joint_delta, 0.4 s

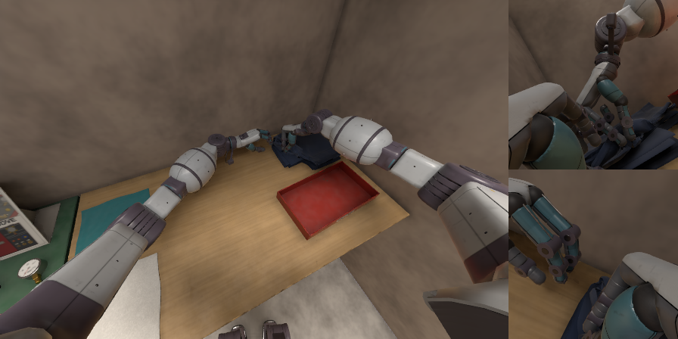R joints 68 46 -62 82 67 -47 15, 812 -246 66, -7 18 -98, 95 31 -1, 0, tips 20 39 152, 26 57 153, 9 56 79. L joints 59 14 -49 60 123 -42 -88, 816 -145 85, 21 -69 -69, -20 66 -72, 30, tips 21 -33 154, 30 -83 155, 6 -83 154. Torso joints 526. Base. Camera 156 -9 697, 64 -7 -77, -12 -99 0

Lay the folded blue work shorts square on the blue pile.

R495503497520443504552500t505530489i505475487m500499500 L500500500500500500500499t500499500i500500500m500500500 B500500500
